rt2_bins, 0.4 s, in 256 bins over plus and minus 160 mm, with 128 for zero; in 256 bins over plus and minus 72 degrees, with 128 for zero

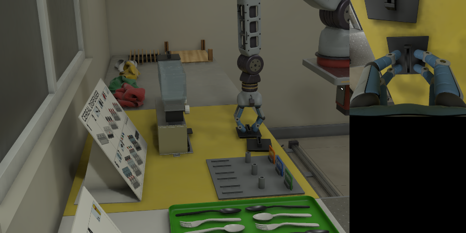R 597 101 28, 1 0 -100, 100 -9 1, 26, tips 19 -21 146, 18 21 146, -18 21 146, -18 -21 146. Base. Camera 976 1718 649, -5 -94 -33, -100 7 -4

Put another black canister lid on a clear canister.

0 128 128 128 128 128 128 218 128 131 128 128 124 128 128 124 128 128 132 128 128 128 128
